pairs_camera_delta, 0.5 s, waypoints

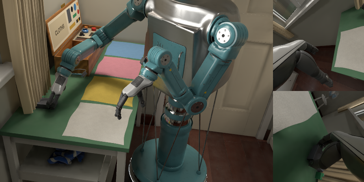R -380 53 1315, -45 74 50, -11 51 -85, 50, tips 15 14 124, 22 78 125, 4 79 125. L -22 68 1074, -7 85 52, 77 -28 57, 96, tips 15 12 123, 21 -106 124, 4 -106 125. Base. Camera 1493, 7 -85 -52

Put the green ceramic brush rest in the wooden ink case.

R: position x=+7 y=+0 z=+1 rotation rx=+0.5 ry=+1.1 rz=+0.2 grip=-15 thumb thumb_x=+7 thumb_y=+32 thumb_z=-8 index index_x=-2 index_y=-22 index_z=-4 middle middle_x=+1 middle_y=-13 middle_z=-4 | L: position x=+0 y=+0 z=+0 rotation rx=-0.1 ry=-0.1 rz=+0.1 | base forward=+0 left=+0 turn_left=+0.0
